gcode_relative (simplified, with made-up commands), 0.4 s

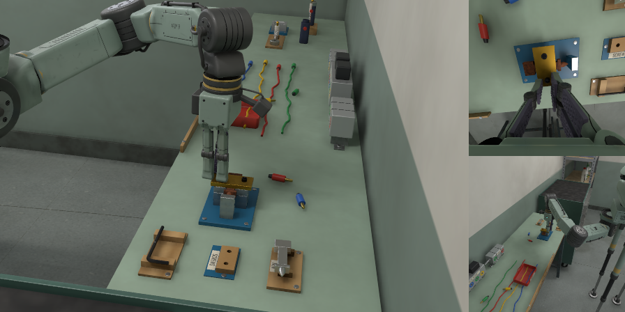R 642 10 74, 0 0 -100, -21 -98 0, 15. Base. Camera 691 -896 543, -2 90 -44, 100 5 6

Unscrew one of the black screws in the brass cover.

G91 G1 X0.0 Y0.0 Z0.0 A0.0 B0.0 C-0.2 S8.0
